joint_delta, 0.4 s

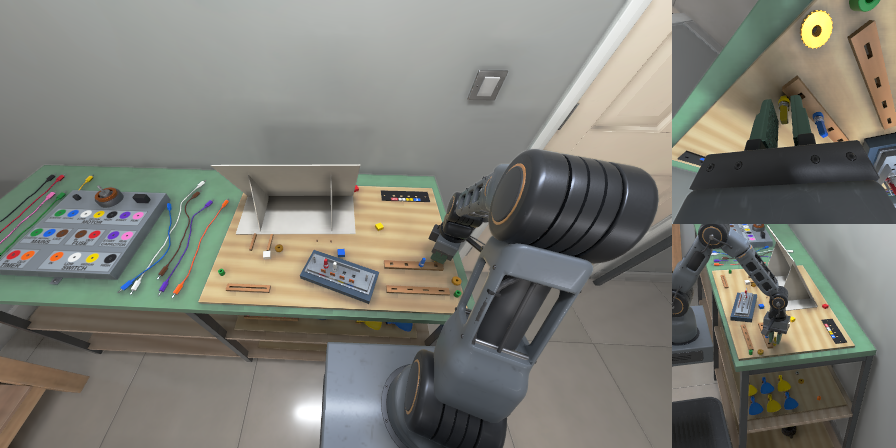R joints 18 21 121 0 39 -78, 423 -116 49, -1 1 -100, -86 50 1, 19. Torso joints 437. Base. Head 2 50. Camera 17 169 661, 64 2 -77, 4 -100 0

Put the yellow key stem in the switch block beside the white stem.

R498500501494498507481 B500500500
